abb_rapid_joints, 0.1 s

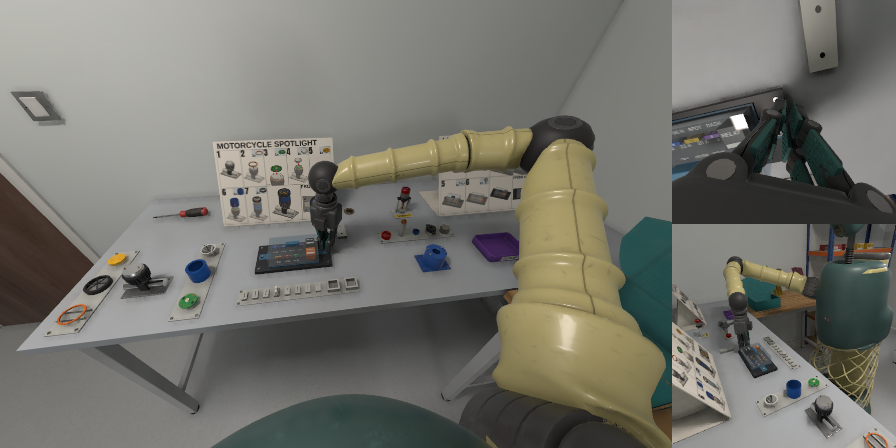R joints 116 49 63 120 102 76 -72, 631 -182 33, 0 0 -100, -67 -74 0, 8. Torso joints 494. Base. Head -20 39. Camera 131 -30 534, 73 -27 -63, -34 -94 0
MoveAbsJ [116.4,49.2,63.3,120.2,101.6,76.5,-72.1], vmax, fine, tool0;
g_MoveTo 7.8;
Set_torso [494.2];
Set_base [0.0,0.0,0.0];
Set_head [-20.0,39.0];

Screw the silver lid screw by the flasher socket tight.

MoveAbsJ [117.5,49.7,62.1,121.1,101.9,76.1,-47.1], vmax, fine, tool0;
g_MoveTo 0.5;
